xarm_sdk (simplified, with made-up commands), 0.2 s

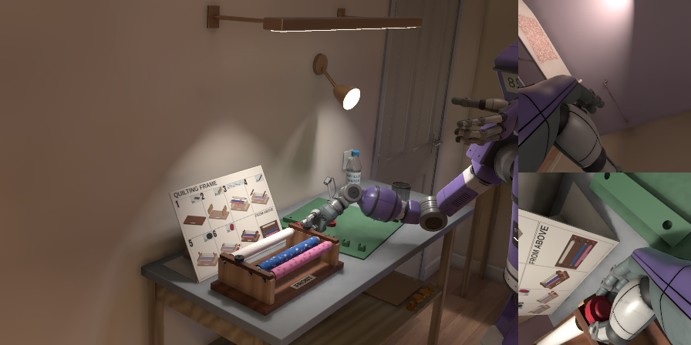R 622 -268 85, 70 72 -2, 35 -37 -86, 31, tips 15 22 124, 24 68 125, 6 68 125, -10 43 56. L 407 301 590, 96 -27 0, -26 -93 28, 96, tips 15 12 123, 21 -106 124, 4 -106 125, -13 -107 122. Base. Camera 917 1402 805, -9 -95 -30, -100 8 4
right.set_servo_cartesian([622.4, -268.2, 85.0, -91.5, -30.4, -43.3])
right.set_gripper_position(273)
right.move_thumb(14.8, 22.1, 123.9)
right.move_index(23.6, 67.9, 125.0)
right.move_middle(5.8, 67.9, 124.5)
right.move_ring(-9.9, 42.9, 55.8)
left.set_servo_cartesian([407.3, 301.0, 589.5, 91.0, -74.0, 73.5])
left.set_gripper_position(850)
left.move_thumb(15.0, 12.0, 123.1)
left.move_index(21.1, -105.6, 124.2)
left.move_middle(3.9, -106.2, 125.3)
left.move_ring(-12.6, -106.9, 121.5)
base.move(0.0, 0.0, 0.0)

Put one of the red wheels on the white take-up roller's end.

right.set_servo_cartesian([622.6, -267.9, 85.1, -91.5, -30.4, -43.3])
right.set_gripper_position(289)
right.move_thumb(14.9, 21.6, 123.9)
right.move_index(23.7, 69.4, 125.0)
right.move_middle(5.8, 69.4, 124.6)
right.move_ring(-9.9, 42.0, 56.4)
left.set_servo_cartesian([407.2, 301.1, 589.7, 91.0, -74.0, 73.5])
